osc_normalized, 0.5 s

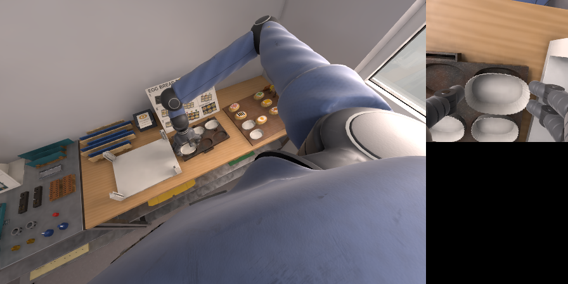R 540 -122 77, 0 0 -100, -1 100 0, 92, tips 0 -59 177, 15 56 178, -15 56 178. Base. Head -31 60. Camera 115 -40 859, 43 -25 -87, -51 -86 0

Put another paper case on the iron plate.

[0.008, 0.003, -0.074, 0.000, 0.000, 0.000, -0.02, 0.000, 0.000, 0.000, 0.000, 0.000, 0.000, 0.000, 0.000, 0.000, 0.000, 0.000, 0.000, 0.000, 0.000]
